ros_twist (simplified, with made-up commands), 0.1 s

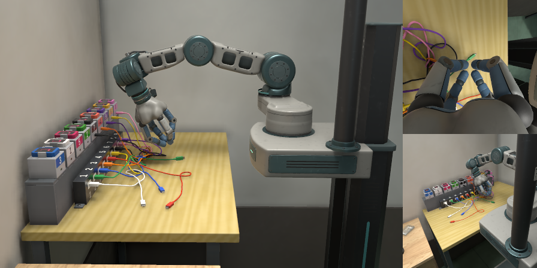R 447 -94 80, -41 -22 -88, -60 79 8, 15, tips 0 -17 158, 18 0 157, 0 17 157, -18 0 157. Base. Camera 267 1257 479, 5 -96 -27, -100 -5 0

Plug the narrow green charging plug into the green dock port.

twist: {linear: {x: 0.008, y: 0.003, z: -0.010}, angular: {x: -0.01, y: -0.03, z: 0.09}}
gripper: {position: 0.015}
thumb: {thumb_x: 0.000, thumb_y: 0.000, thumb_z: 0.000}
index: {index_x: 0.000, index_y: 0.000, index_z: 0.000}
middle: {middle_x: 0.000, middle_y: 0.000, middle_z: 0.000}
ring: {ring_x: 0.000, ring_y: 0.000, ring_z: 0.000}
cmd_vel: {linear: {x: 0.000, y: 0.000}, angular: {z: 0.00}}
